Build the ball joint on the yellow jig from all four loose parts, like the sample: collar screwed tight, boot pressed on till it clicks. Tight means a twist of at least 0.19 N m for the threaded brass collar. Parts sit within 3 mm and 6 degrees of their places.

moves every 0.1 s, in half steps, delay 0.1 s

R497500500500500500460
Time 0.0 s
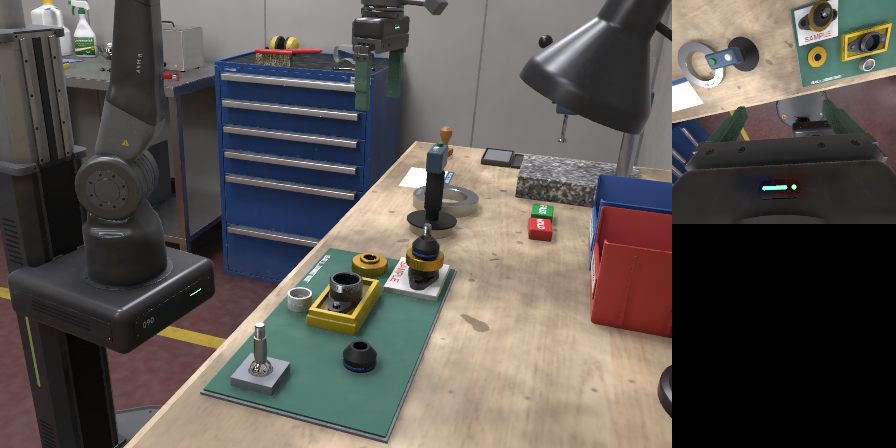C522 R523553505500600500453500412110e432489523

R493506488500500500460
R484516470500498500460
R473528450500496500500
R464540432500496500460
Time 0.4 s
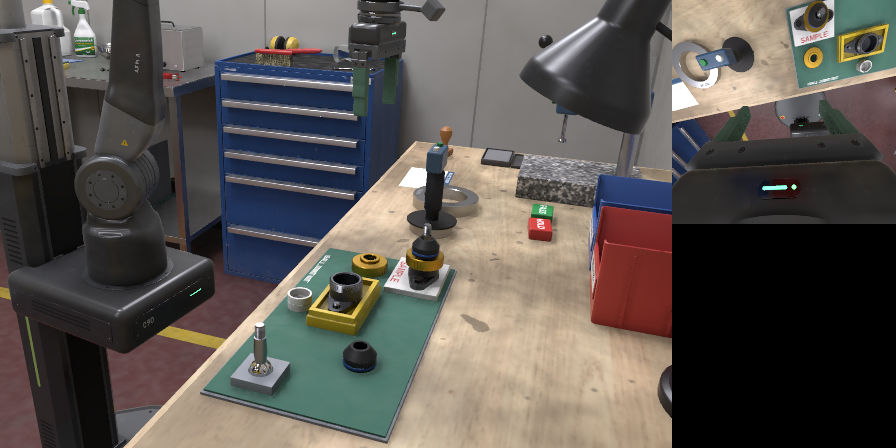C522 R521556501500600500454500411089e431489522

R459546423500494500472
R458546418500494500500
R457546417499494498500
R457548417499494498500
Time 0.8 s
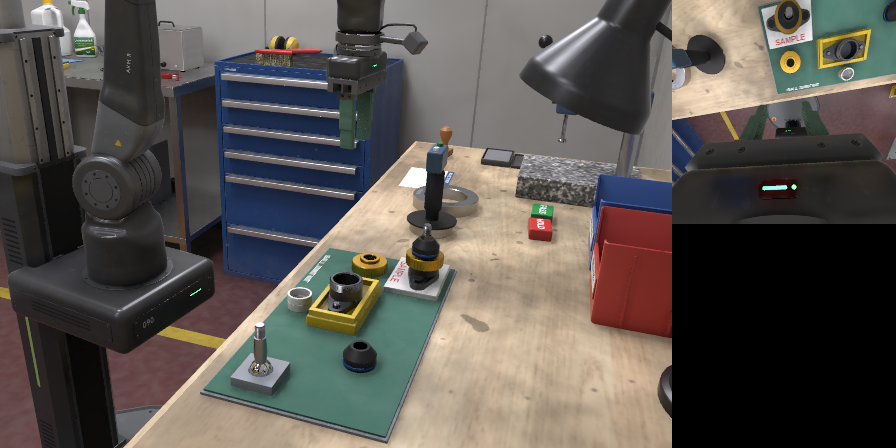C522 R512566484500600501458501409050e429488519

R457548417500494500500
R458550418498494501500
R458550418
R458550418498496501500
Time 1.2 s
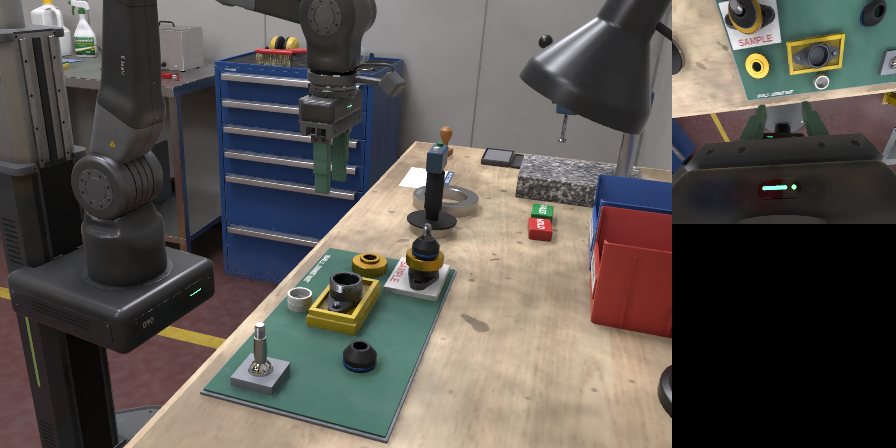C522 R503577466500600501462501408050e430489515

R462550426500494500500
R468554441499494498500
R478560459
R485566474
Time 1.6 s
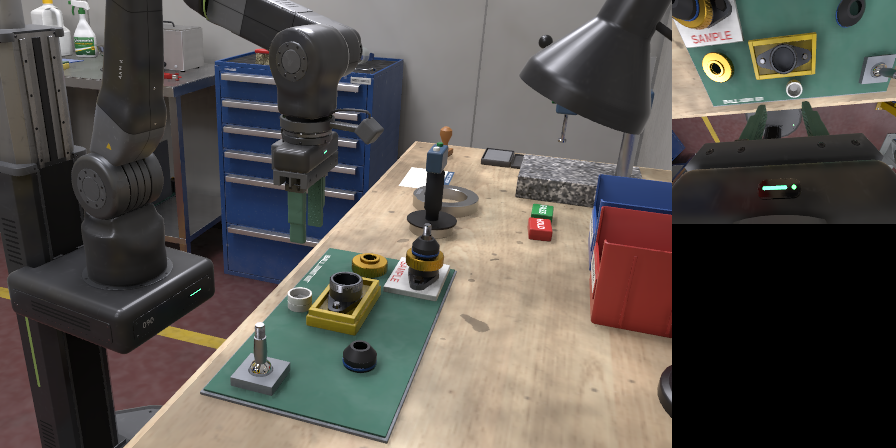C522 R496589451501600501465501406050e434490508

R492564486498500501500
R496552495
R498532501
R498512501
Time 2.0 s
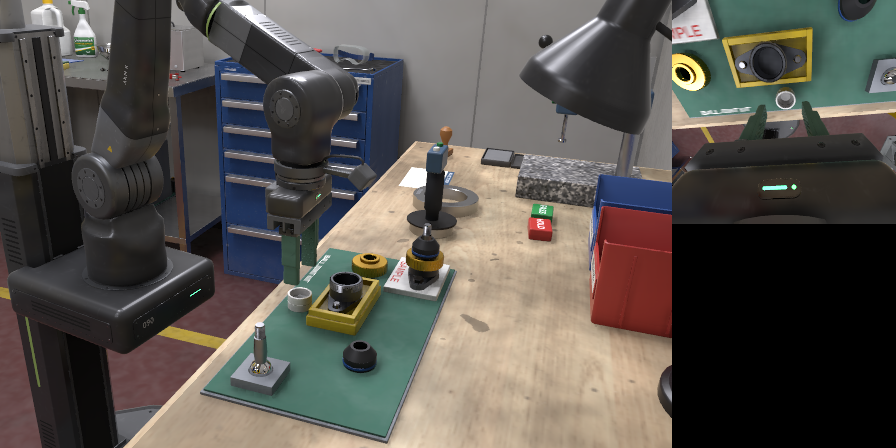C522 R495603448500600500465500406050e440493503

R498500501
hold
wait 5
R500512500
R499524498
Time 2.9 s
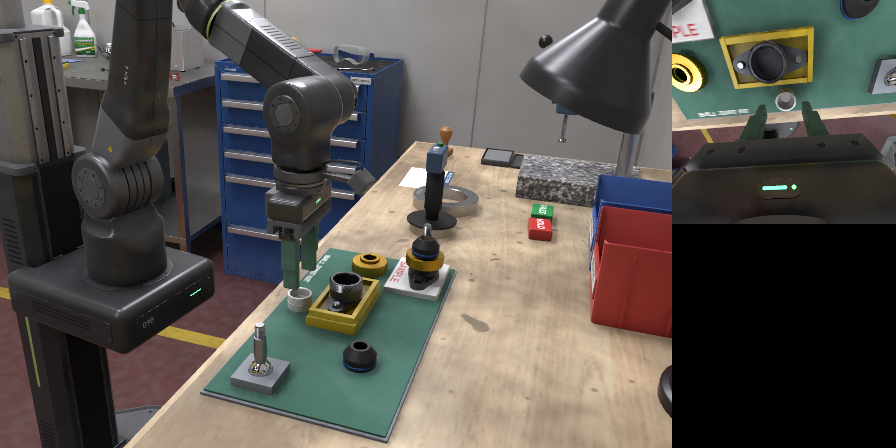C522 R495603448500600500465500406050e440493503

R499528498
R500524500
R500514500
R498504501
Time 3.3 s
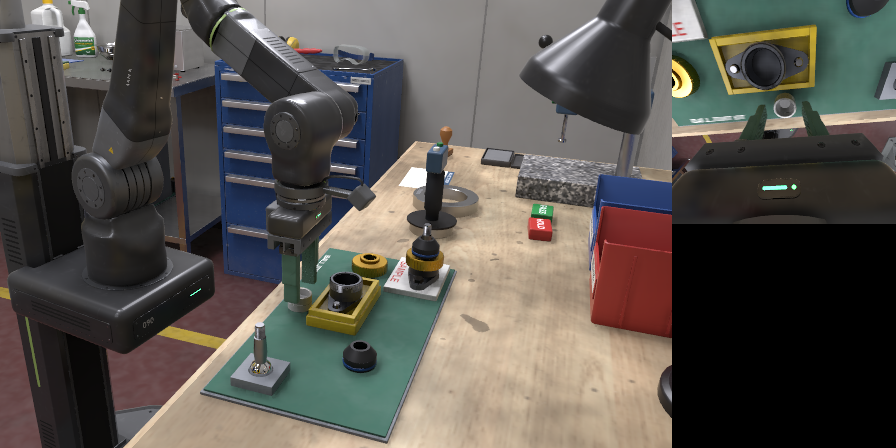C522 R495608447500600500465500406050e443494501

hold
R498498501500500500460
R498498501500500500460
R498500501500500500460
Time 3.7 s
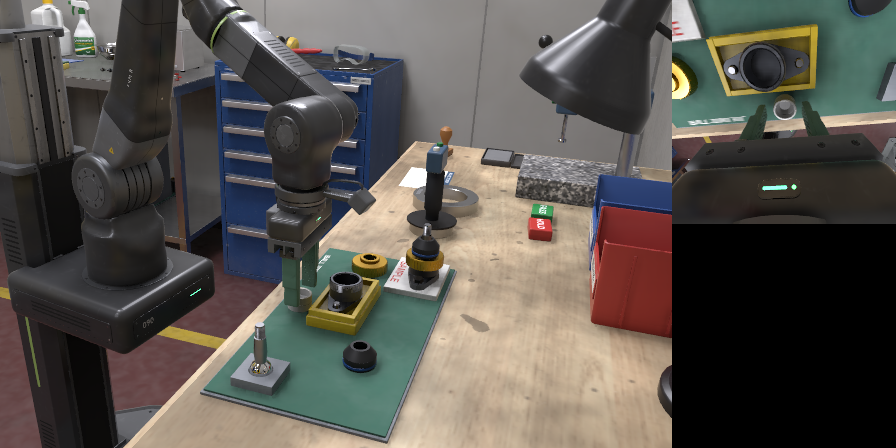C522 R495609447500600500465500406050e444495500

R498500501500500500460
R498500501500500500490
R498500501500500500490
R498500501500500500490
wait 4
R498476501
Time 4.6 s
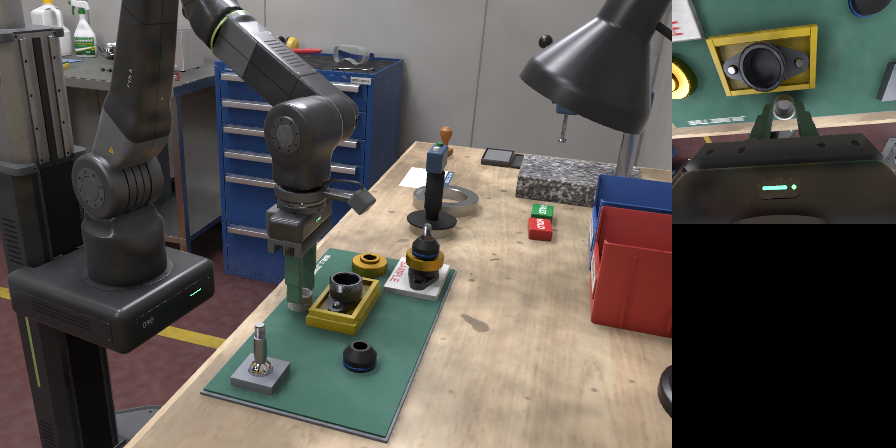C522 R495609447500600500465500406033e444495500

R498452501
R500436503
R506436501
R522450498
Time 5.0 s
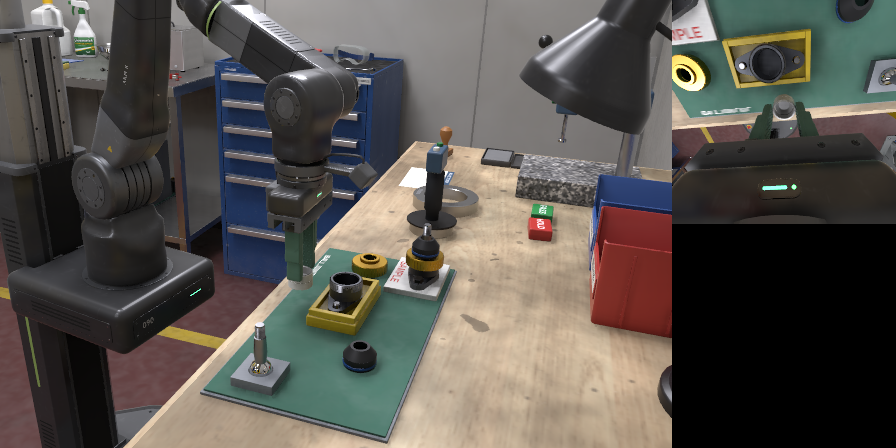C522 R495599447500600500465500406033e440493503

R539468497
R555480495
R562486494
R550498496
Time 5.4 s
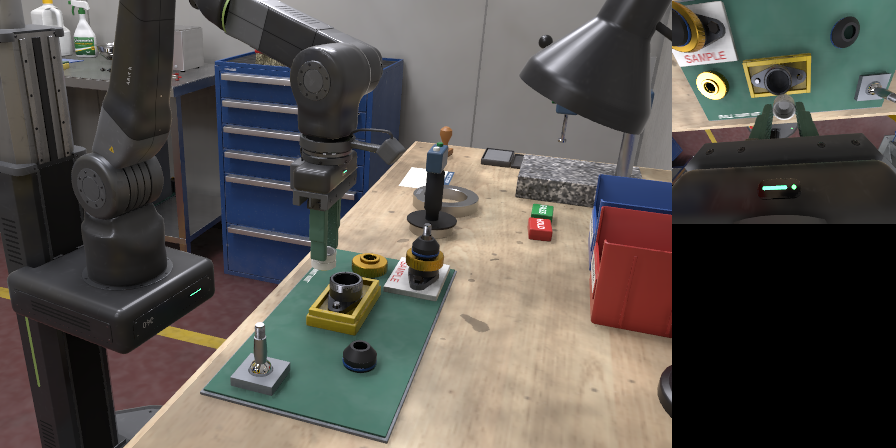C522 R505592446499600500465500406033e442493503

R529510498
R513508500
hold
hold
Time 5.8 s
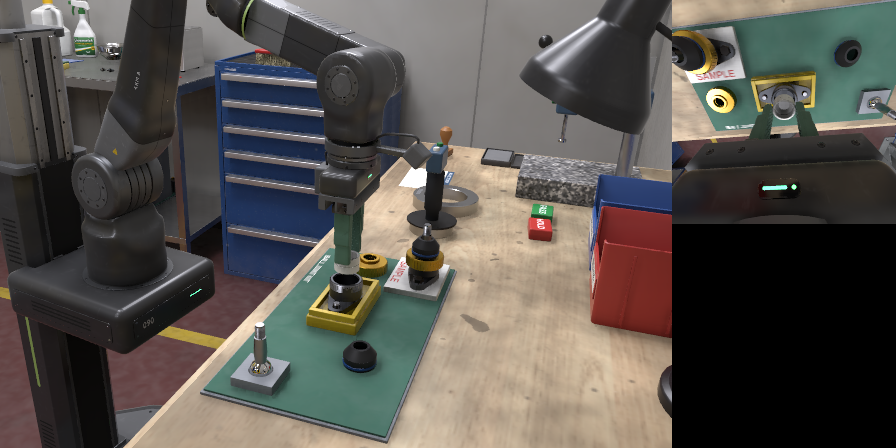C522 R511593446500600500465500406033e447496501

hold
R498500501
hold
R496500501
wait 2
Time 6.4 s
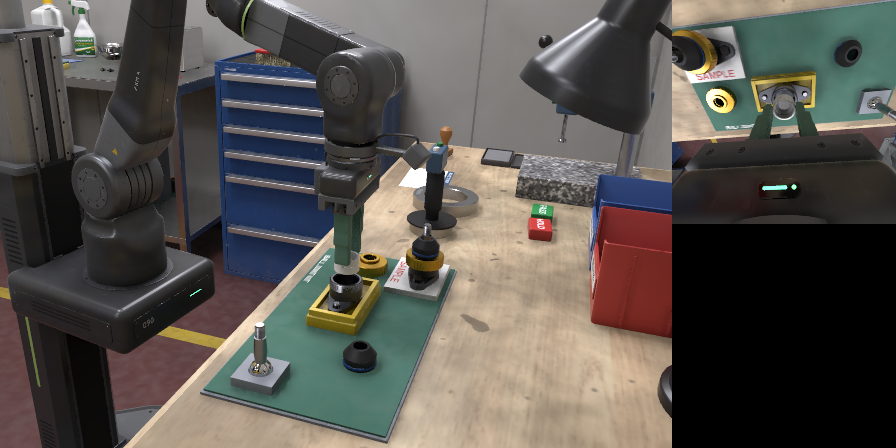C522 R510594446500600500465500406033e447496501

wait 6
R500514500
R503526500
R501528502
R498522501
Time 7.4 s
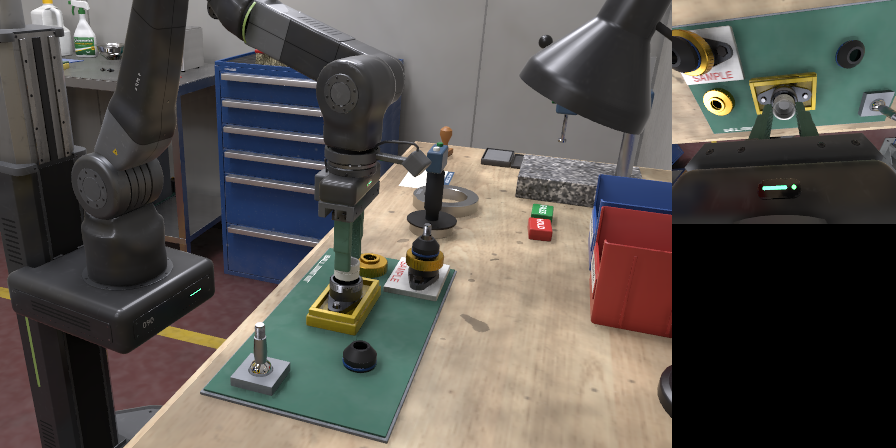C522 R511597446500600500465500406033e449497500

R498520501
R500516500499500498515
R500508500499500498511
hold
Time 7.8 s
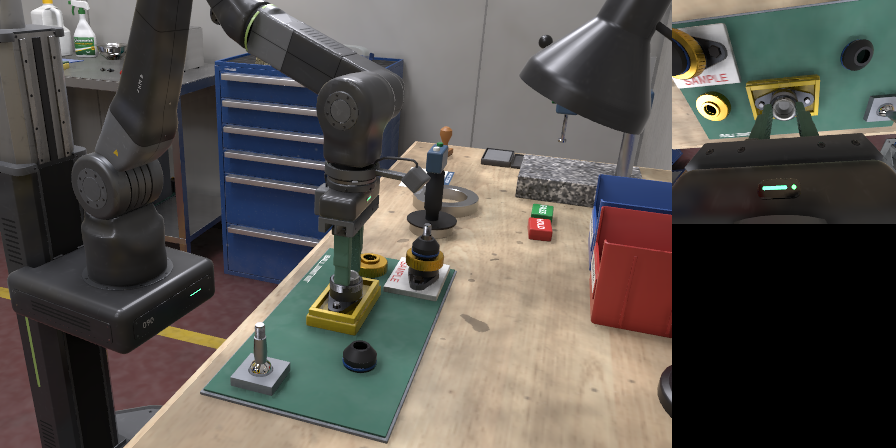C522 R511601446500600500465500406033e450498499

hold
hold
hold
hold
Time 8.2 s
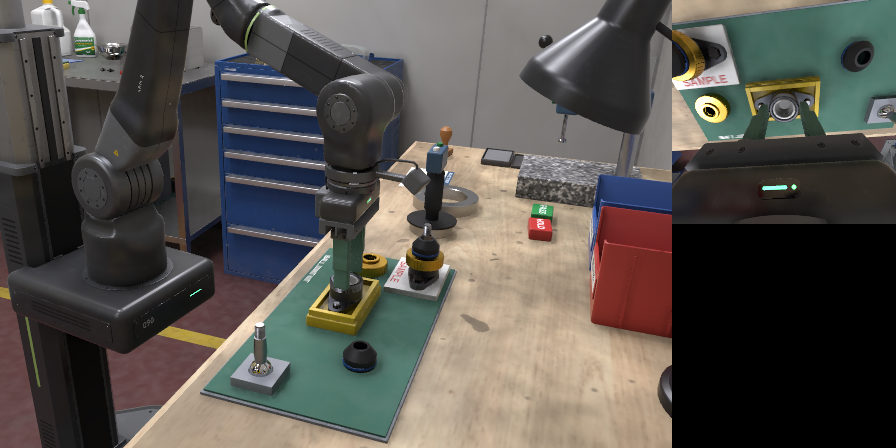C522 R511601445500600500465500406044e450498499

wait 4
R498496501
hold
hold
hold
R492482493500500500488
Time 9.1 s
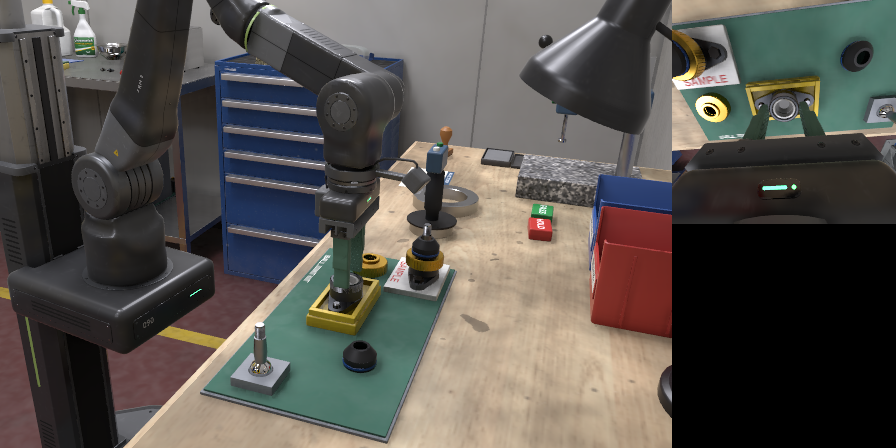C522 R511601445500600500465500406044e450498499

R484466480
R468466456
R455474436
R448478424
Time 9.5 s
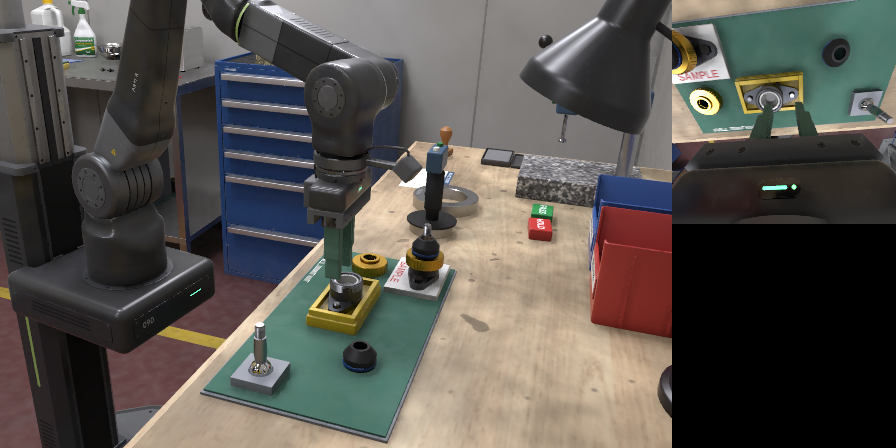C522 R506595438500600500465500406032e448497498

R444482419
R444484417
R445484418
R448486424
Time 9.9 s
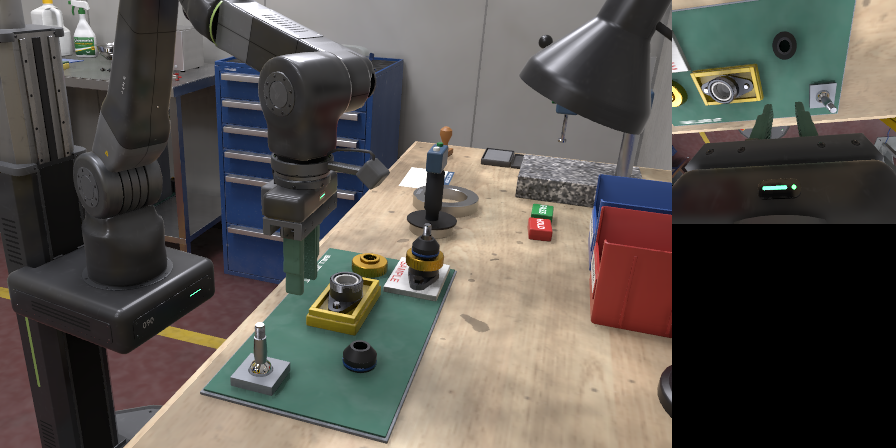C522 R495592420500600500465500406032e445498491

R452490433
R463500450
R477508467
R489506486
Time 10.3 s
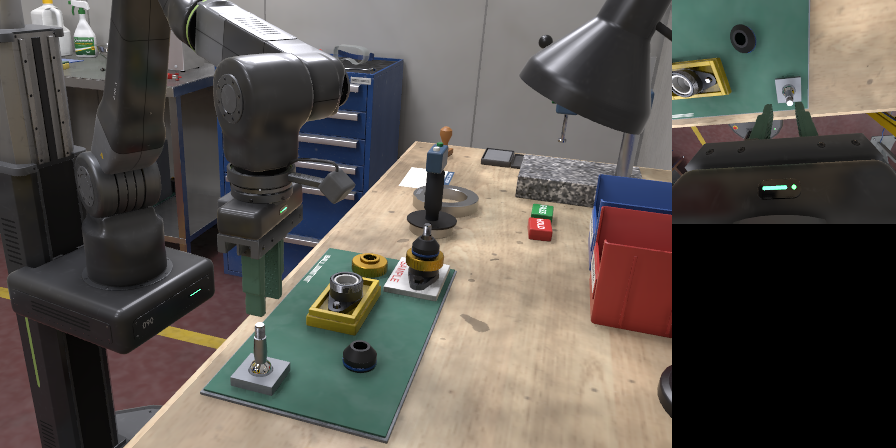C522 R485591406500600500465500406032e443501482

hold
hold
hold
hold
hold
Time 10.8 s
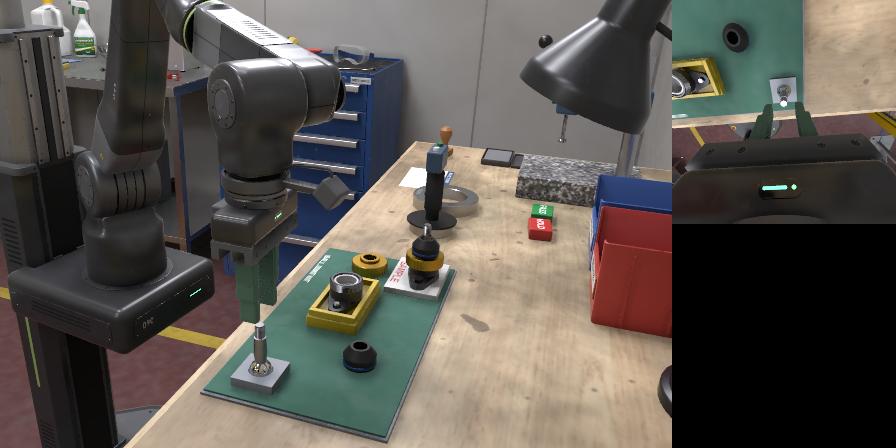C522 R485592405500600500465500406032e443501482

hold
R501498504
hold
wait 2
R497514502
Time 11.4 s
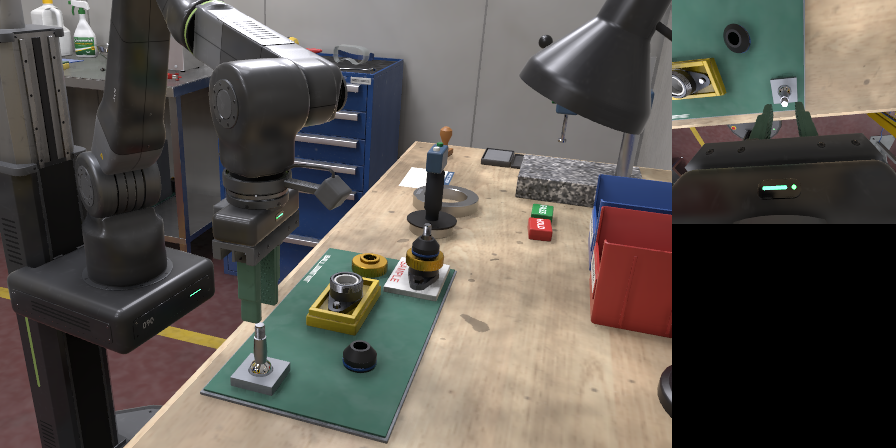C522 R485592406500600500465500406032e443501482

R497530502
R497534502
R500528503
R500516503
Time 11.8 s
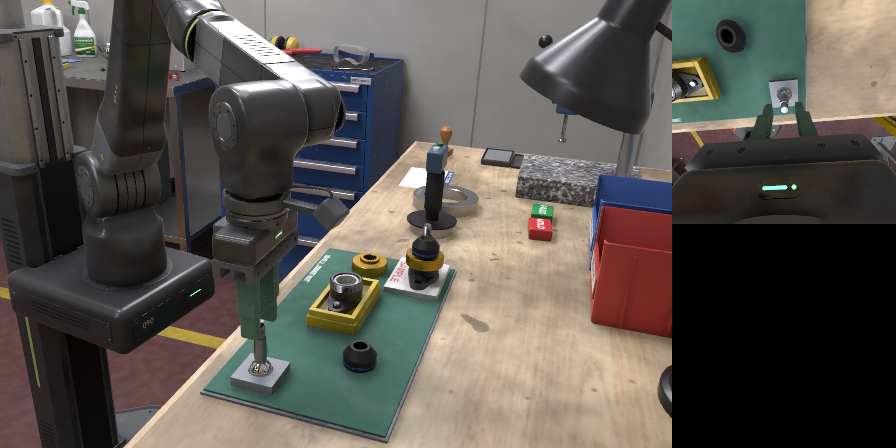C522 R485598406500600500465500406032e445502480

hold
hold
R498498501500500500468
hold
R500498503
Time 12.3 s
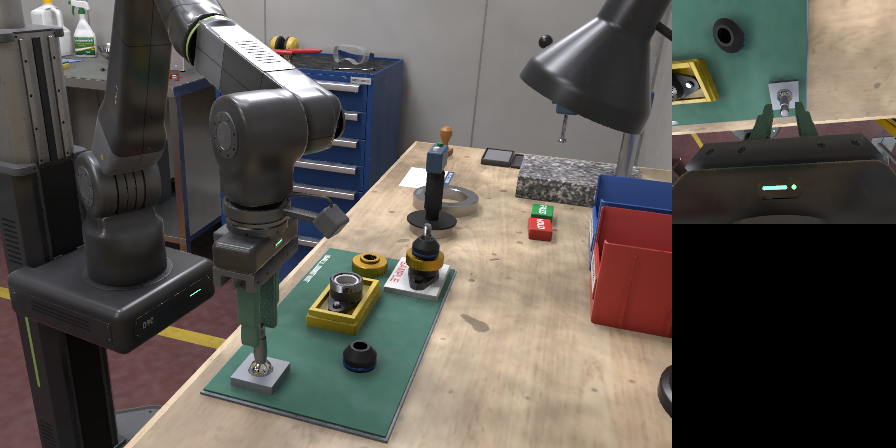C522 R485599406500600500465500406032e445502480

hold
hold
hold
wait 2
R500476503
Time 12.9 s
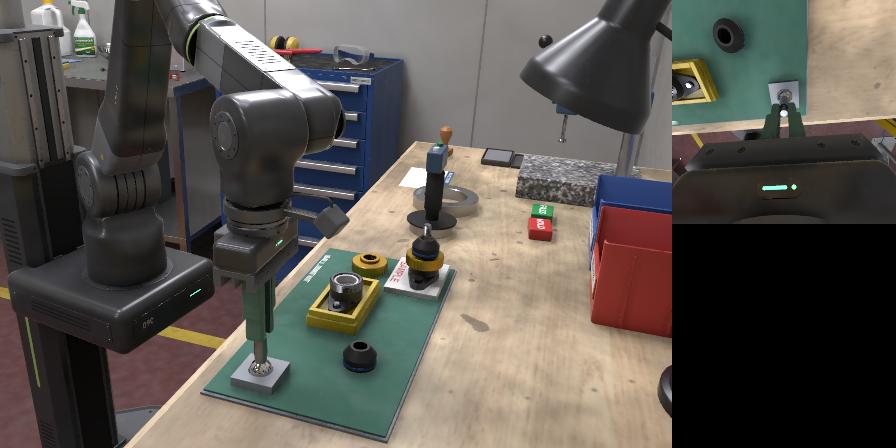C522 R485599406500600500465500406011e445502480

R502456506
R509454518
R519466534
R532472554
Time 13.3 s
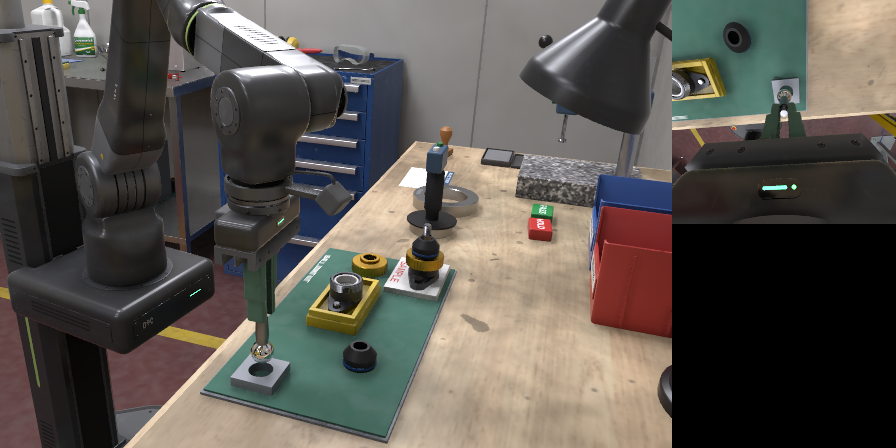C522 R487592408500600500465500406011e443500484

R543474571
R549476581
R553476586
R553474586
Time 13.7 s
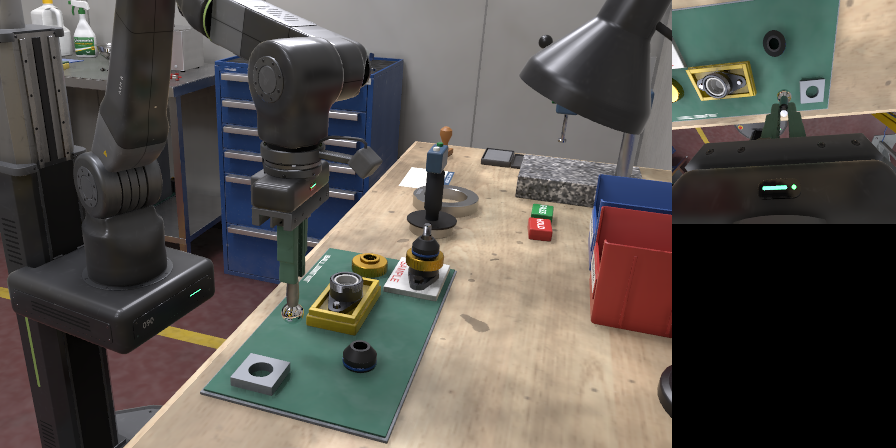C522 R495587421500600500465500406011e443497491

R551476584
R545478576
R538482564
R526494546
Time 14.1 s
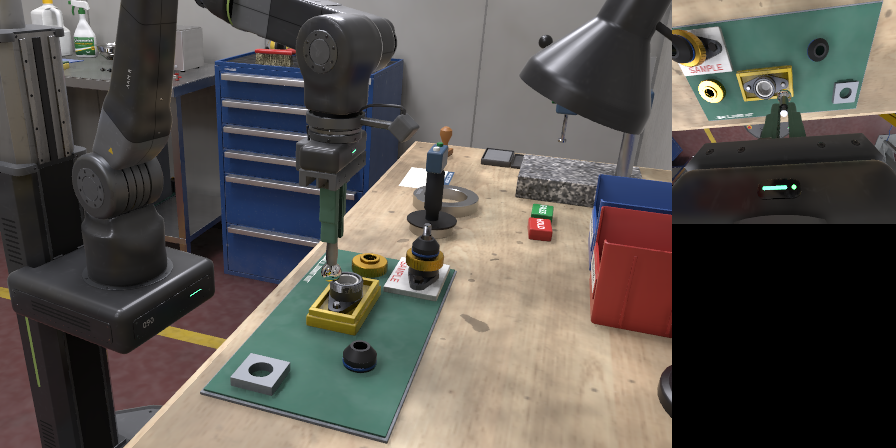C522 R506583439500600500465500406011e443495501

R515506526
R506508511
hold
hold
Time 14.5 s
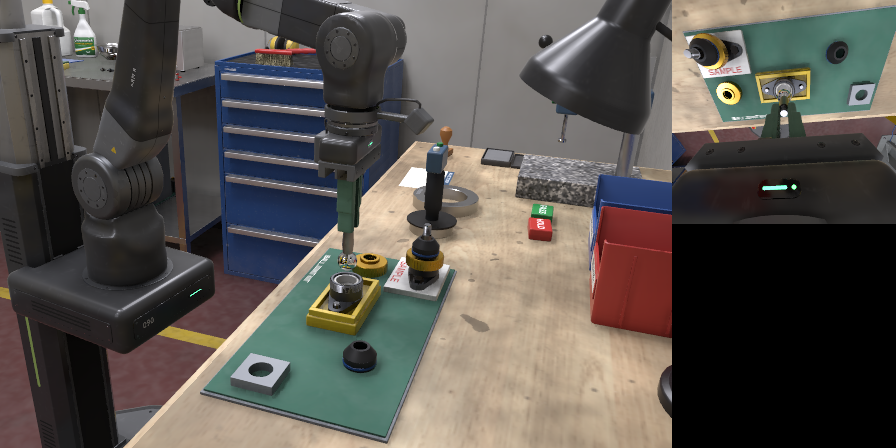C522 R511583446500600500465500406011e444494503

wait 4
R496498501
hold
hold
hold
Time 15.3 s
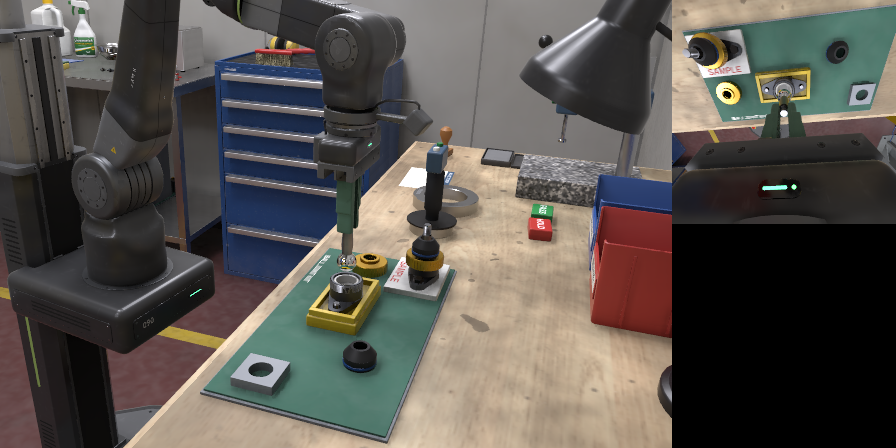C522 R510583446500600500465500406011e444494503

R500514503
R500528503
R498532501
R497526502
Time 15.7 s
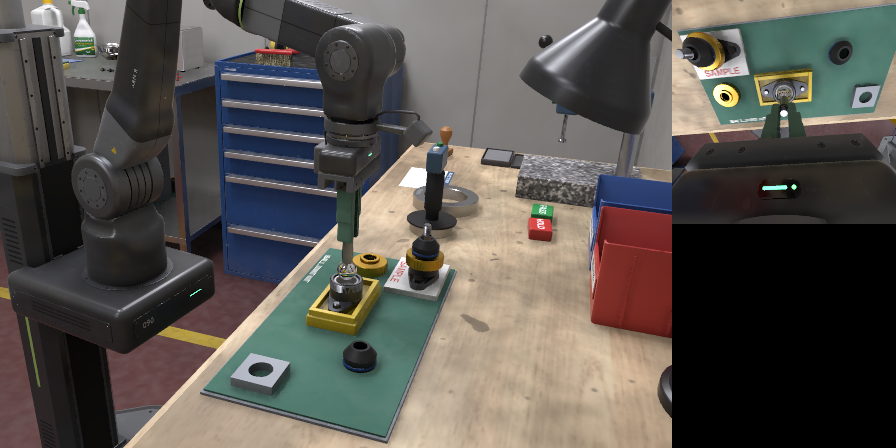C522 R510588446500600500465500406011e445495502

R497520502
R498514501500500500517
R498508501
hold
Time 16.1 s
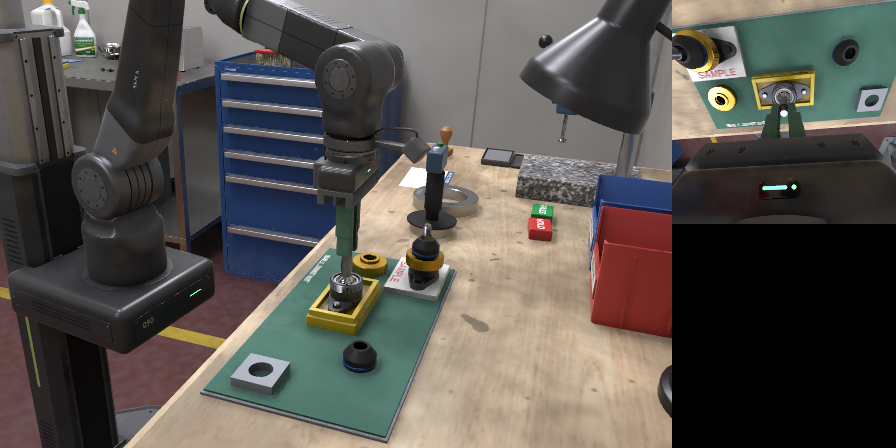C522 R510592446500600500465500406014e447496501

hold
hold
hold
R498476501500494500540
R500456503500486500540
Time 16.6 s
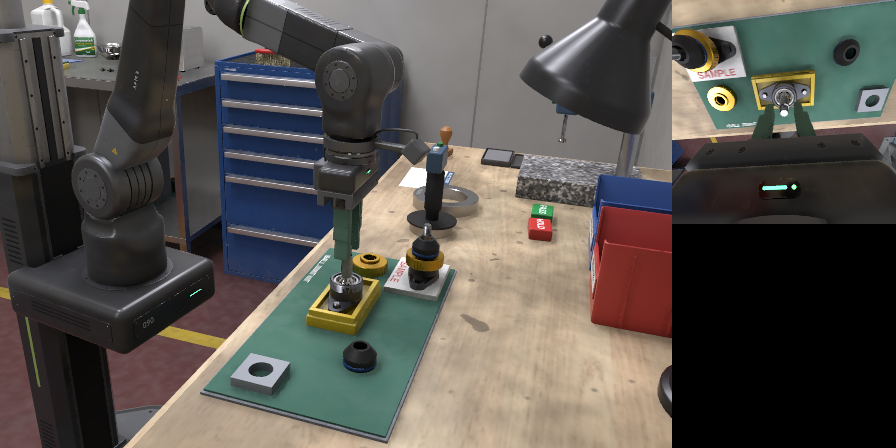C522 R510592446500600500466500406038e447496501

R503454513499482498523
R507466525500482500500
R512490544500480500500
R518512562500478500500
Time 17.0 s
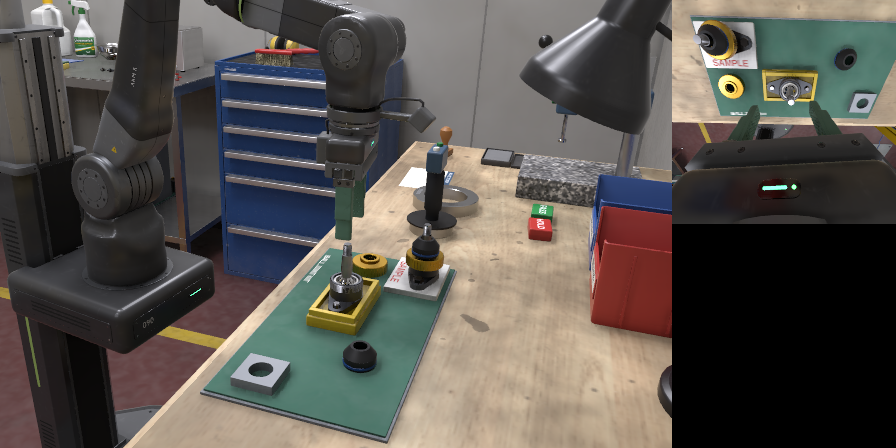C522 R512583450500600500479500402072e444494504

R524526578500476500500
R525534587500474500500
R526536584502474499500
R521534575502476499500
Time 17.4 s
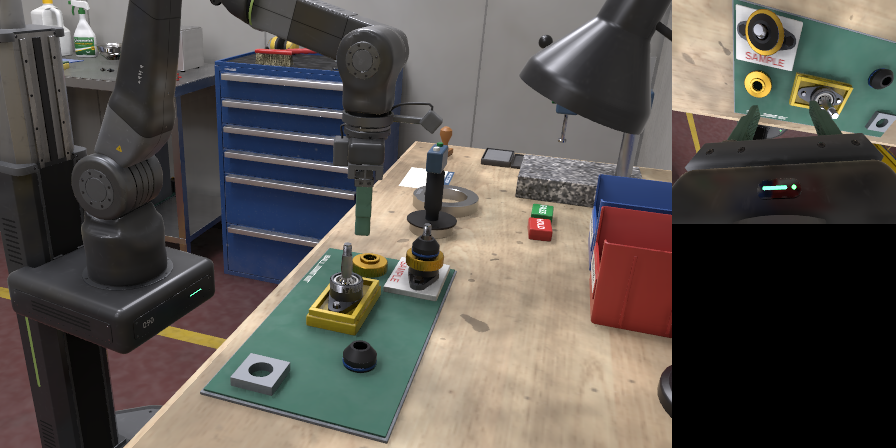C522 R517590467500600500498500400072e444493510

R515538554500482500500
R510542535500490500500
R504544518502496499500
R499538506
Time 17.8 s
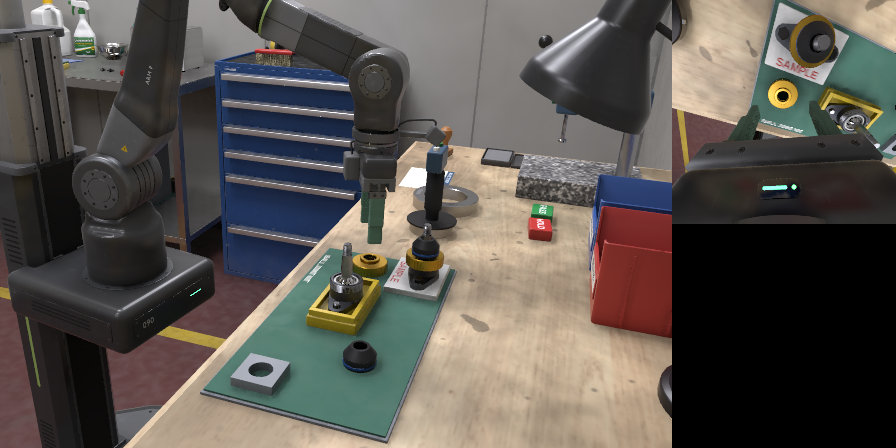C522 R520599477500600500509500400072e448494513

R498522501
hold
hold
hold
R499520498
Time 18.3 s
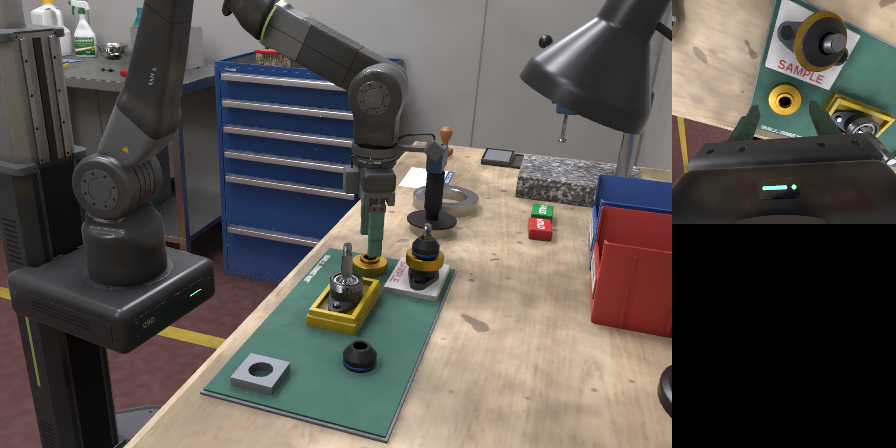C522 R520603478500600500509500400072e450495513

R499540498
R499544498
R499536498
R497522500
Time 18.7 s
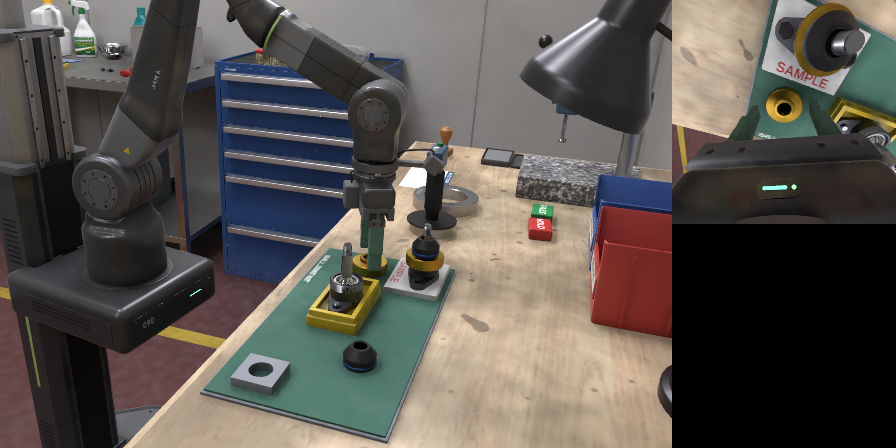C522 R521610477500600500509500400072e454497512

hold
hold
R498498501500500500460
R498498501500500500460
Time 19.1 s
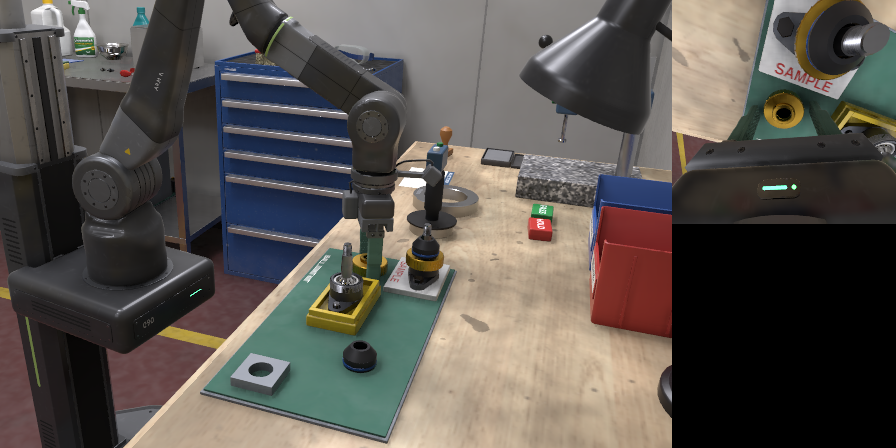C522 R521613477500600500509500400072e455498511

R498498501500500500460
hold
R498500501500500500460
R498500501500500500490
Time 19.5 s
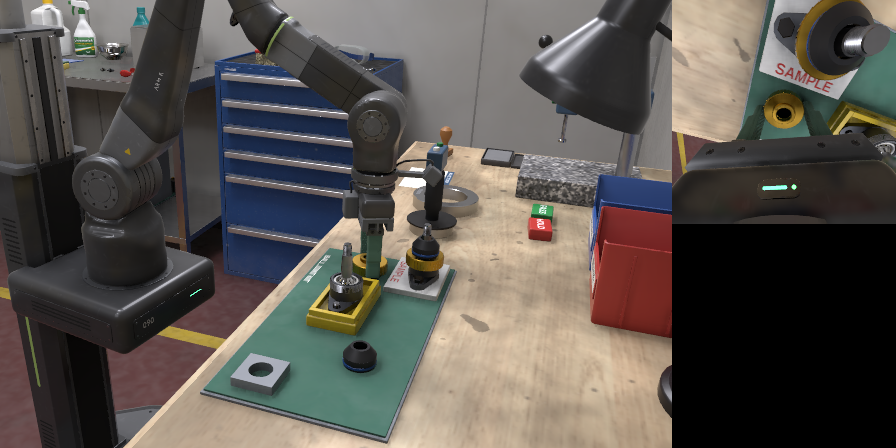C522 R521613477500600500509500400055e455498511

R498500501500500500490
R499500498499500498490
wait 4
R498478501500492500500
R499454498500484500500
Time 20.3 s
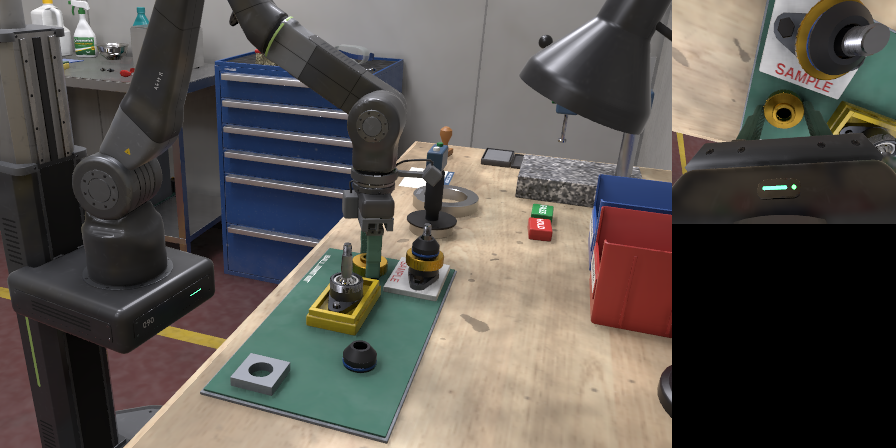C522 R521613477500600500509500400055e455498511

R494434489500478500500
R489424476500472500500
R484426457500470500500
R480434439500468500500
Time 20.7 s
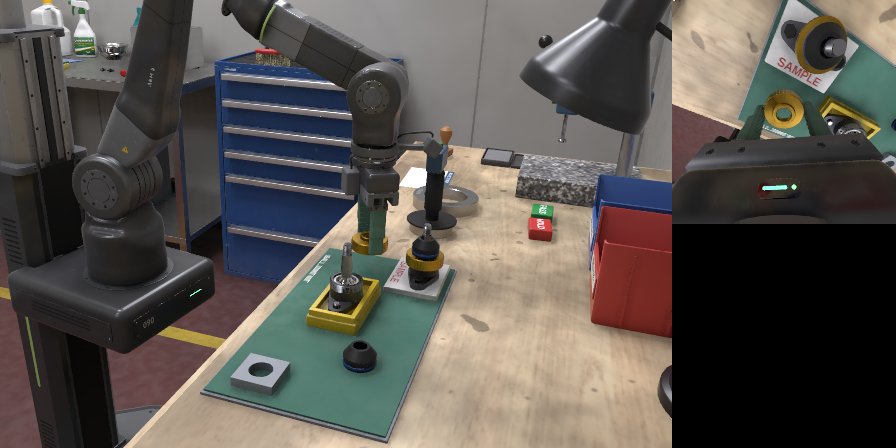C522 R519598474500600500528500404055e447494511

R474444426500468500500
R471450421500468500500
R472458426499470498500
R475464433497472500500
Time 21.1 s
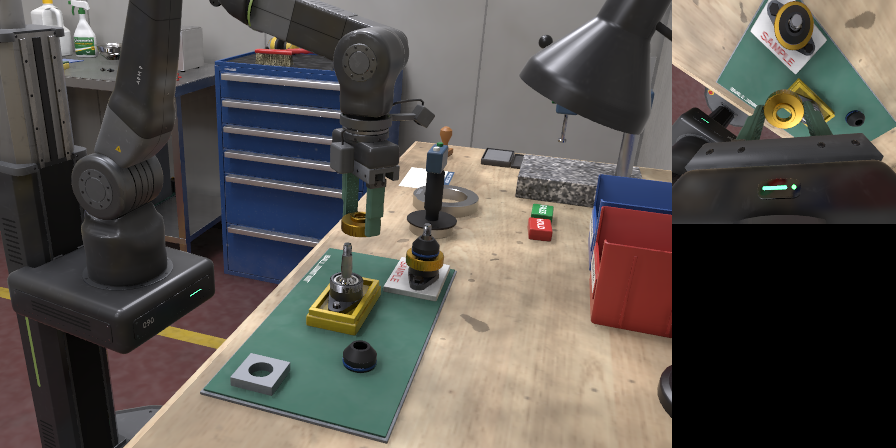C522 R514586457500600501550501414055e444493507

R482476448498478501500
R488492466500484500500
R491508479
R493516488
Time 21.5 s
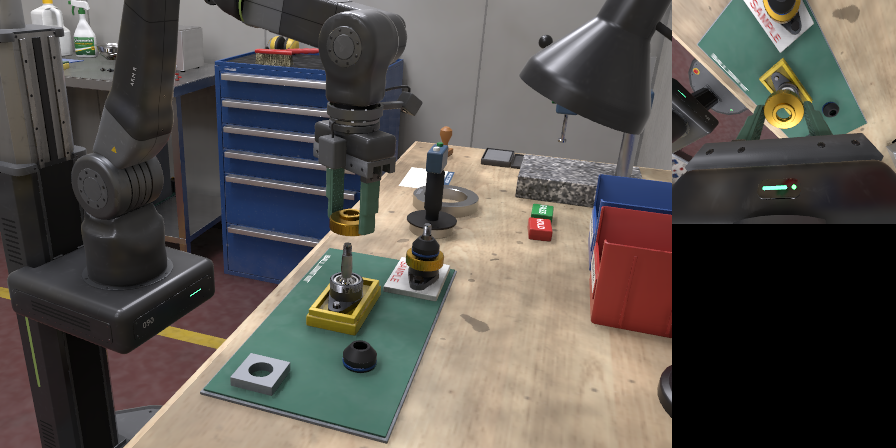C522 R511583448500600501562500422055e444494504

R495512494
hold
hold
hold
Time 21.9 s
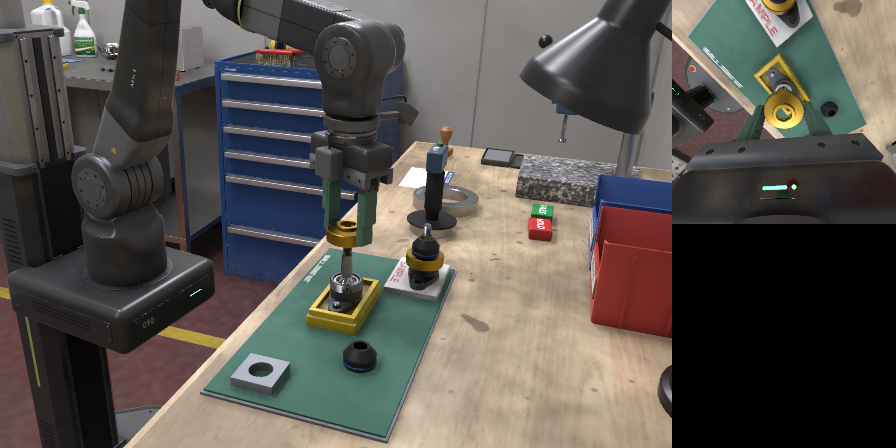C522 R510585445500600500563500422055e445495502

R501516504
R501536504
R500548503
R498548501
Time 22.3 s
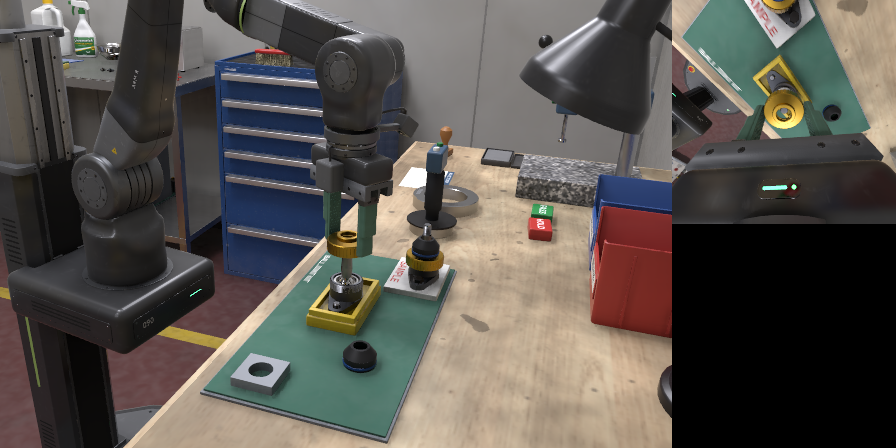C522 R511591446500600500563500422055e446495502

R498542501
R498534501
R498526501
R498516501
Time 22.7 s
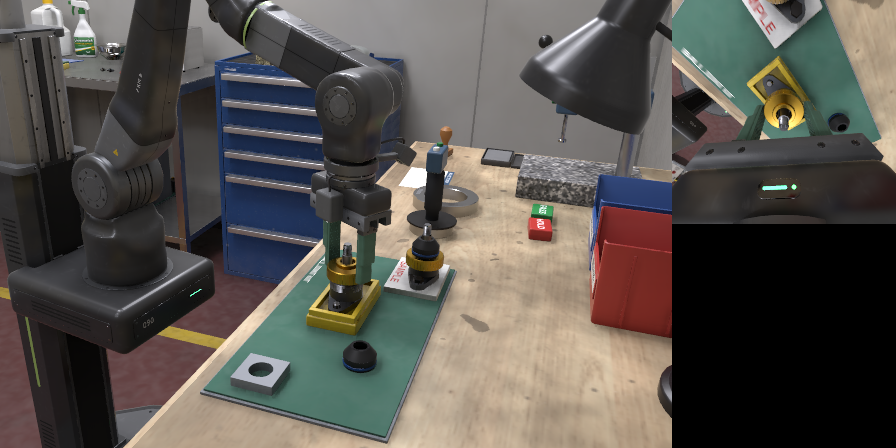C522 R511601446500600500563500422055e450497500

R498508501
hold
hold
R500500503500542500500
R500500503500584500500
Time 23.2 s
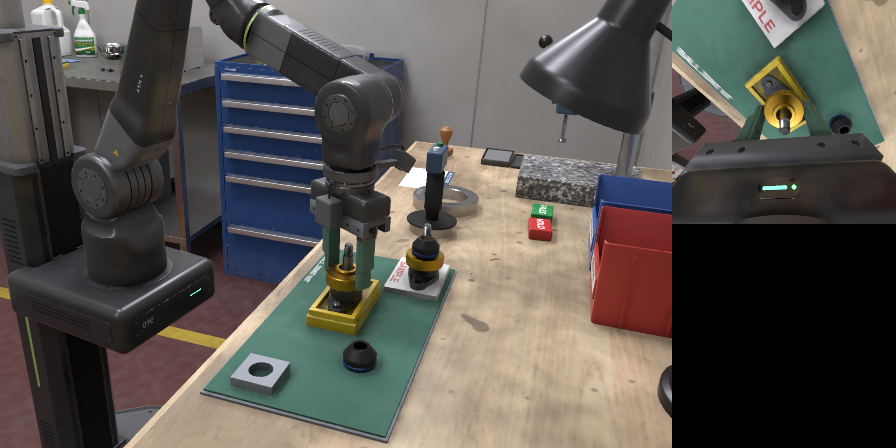C522 R511602446500600500559500420055e450498499

R500500503500598500500
R500500503500600500500
R498500501500602500500
R498500501500602500500
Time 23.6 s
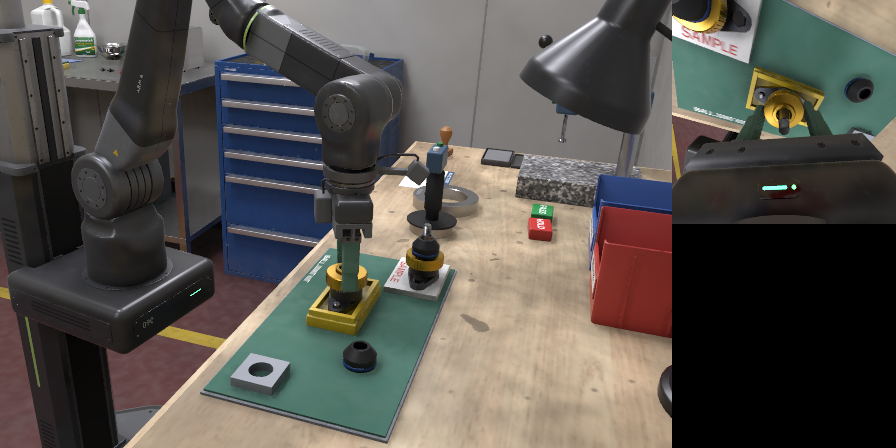C522 R511602446500600500500500400055e450497499

R500500500500600500500
R498500501501600502500
R498500501501600502500
R498500501500600500500
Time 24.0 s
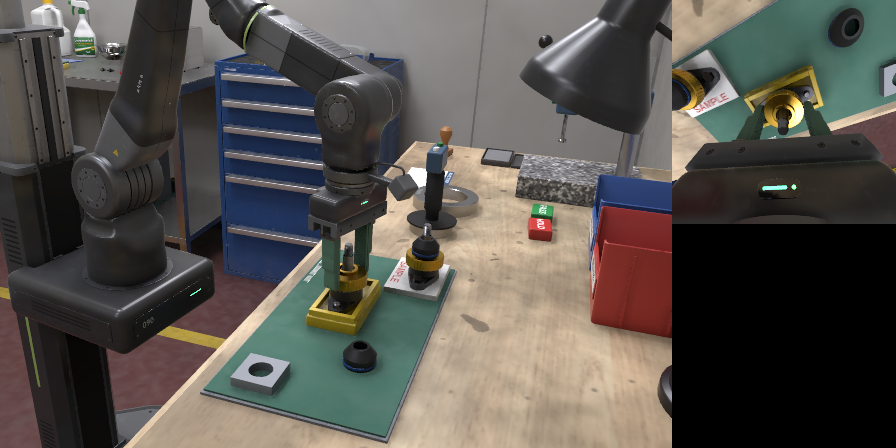C522 R511602446500600500424500435055e450498499

R498500501500600500500
R498500501498600501500
R498500501498600501500
R498500501500600500500
